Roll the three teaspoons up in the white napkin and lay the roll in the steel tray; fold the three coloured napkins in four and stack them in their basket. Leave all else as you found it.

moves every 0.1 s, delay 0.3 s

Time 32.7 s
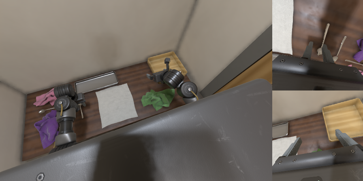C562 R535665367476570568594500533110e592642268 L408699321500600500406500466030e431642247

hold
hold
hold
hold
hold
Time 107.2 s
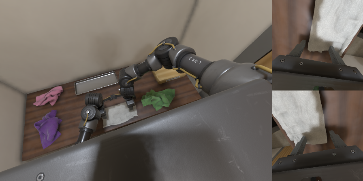C562 R491705328500600500468500595075e538598342 L448705313500600500533500405076e441645235

R500505500 L500505500
R500502500
hold
R500500500
hold
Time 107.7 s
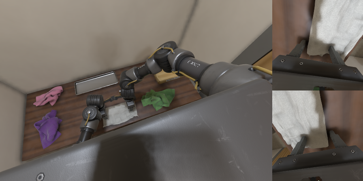C562 R491709328499600500468500595075e537600340 L448709313500600500533500405076e442645236

R500500500500500500493 L500500499500500501493
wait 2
L499500500500500500493
R500500500500500500493
L500500500500500500493
R500500500500500500493
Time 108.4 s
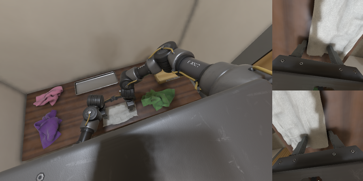C562 R491709328499600500468500595068e537600340 L448709313499600500532500405063e441645236

L500500500500500500493
R500500500501500500493
L500500500500500500493
R500500500500500500493
L500500500500500500493
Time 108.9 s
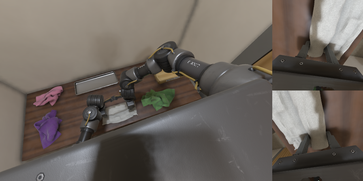C562 R491709328499600500468500595048e537600340 L448709313499600500532500405048e441645236

R500500500500500500493
L500500500500500500493
R500500500500500500493
L500500500500500500493
R500500500500500500493
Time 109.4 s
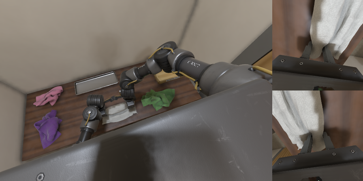C562 R491709328499600500468499595034e537600340 L448709313500600500532500405028e441645236

L500500500500500500493
R500500500500500500493
L500500500500500500495
R500500500500500500495
L500500500500500500497
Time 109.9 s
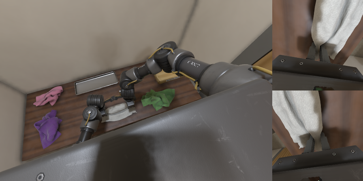C562 R491709328499600500468500595014e537600340 L448709313500600500532500405013e441645236

R500500500500500499497
hold
R500500500500500500500
L500501500500500500497
R501500500500500500497
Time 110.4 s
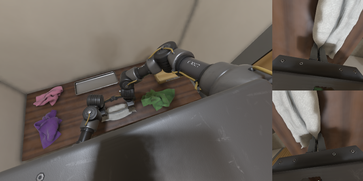C562 R491709328500600500468500595005e537600340 L448709313500600500532500405004e441645236

R501500500500500500504
R500501500500500500504 L500500500500500500504
R500501500
hold
hold
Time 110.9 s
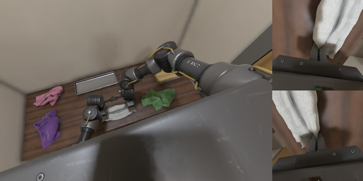C562 R491709328499600500468500595004e537600340 L448709313500600500532500405004e441645236

hold
hold
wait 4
R500497500 L499497500
R500492501 L499492500
R500487502e498489506 L499487501
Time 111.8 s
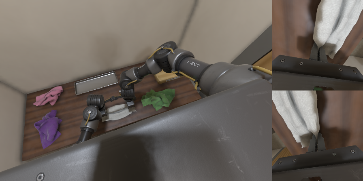C562 R491709328500600500468500595004e537600340 L448709313500600500532500405004e441645236

R499483503e498486507 L499483502
R498481504502499500500e500487507 L498481504502500500500
R498481505504499501500e501489506 L498481506504500501500
R498482507505500501500 L498482507505500502500
R497482508506500502500 L497482508506500502500
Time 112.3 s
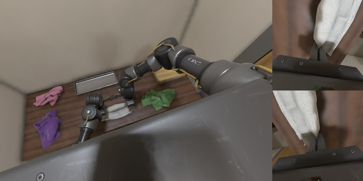C562 R491703328499600501468499595004e537595343 L448703314500600500532500405004e441645236

R497485509507500502500 L497485508507500503500
R498488507508500503500 L497487507508500503500
R500495499507500502500 L501495499507500502500
R503503490506500502500 L503503490506500501500
R505508484 L505509484504500501500
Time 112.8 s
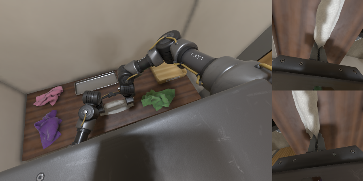C562 R489695332497599511468489594004e538591346 L446695317496599511532512406004e436646235

R506509484502500501500 L505509484
R506510484500500500500 L506510484500500500500
R506511485499500499500 L506510485498500500500
R505512485498500499500 L506512485498500499500
R505512484497500499500e499509495 L505512485497500499500
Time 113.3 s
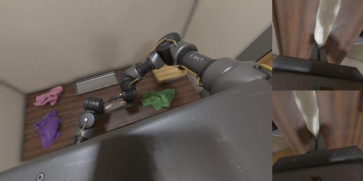C562 R491697327494598518468481593004e539595344 L448697312494598518532519407004e431646227

R505511484496500499500e499507496 L505512484496500499500
R506511483494500498500 L505511483494500498500
R507511484492500497500 L506511483493500497500
R506511484491500497500 L506511484491500497500
R505509487492500498500 L505509486492500498500
